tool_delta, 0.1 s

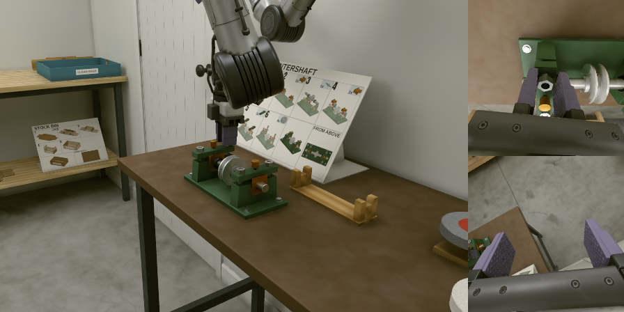R -109 -17 1451, -74 64 -22, -27 1 96, 94. L -14 330 1030, 0 100 0, 44 0 -90, 24. Base. Camera 437, 1 34 94, 100 -2 0

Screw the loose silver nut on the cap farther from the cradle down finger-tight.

R500500500 L500500500500500500476
